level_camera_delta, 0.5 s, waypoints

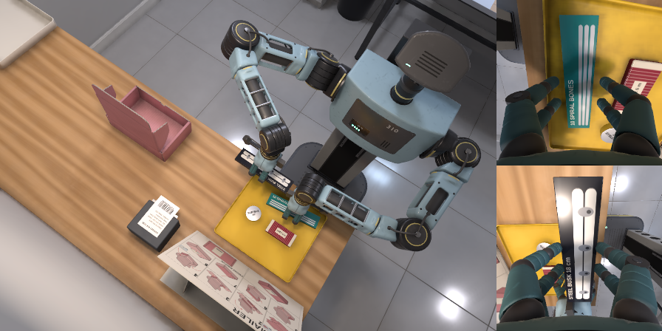R 158 1073 437, 0 100 0, 57 0 82, 45, tips 18 -31 130, 19 30 131, -19 30 131, -19 -31 131. L 277 1184 339, 0 100 0, -45 0 -89, 56, tips 19 36 131, 19 -36 131, -19 -36 131, -19 36 131. Base. Camera 1215, 9 92 38, 99 -10 0

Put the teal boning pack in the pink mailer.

R500500501501499500486t500509498i500486497m500486496r500514497 L500510500500501500501t500500500i500500500m500500500r500500499
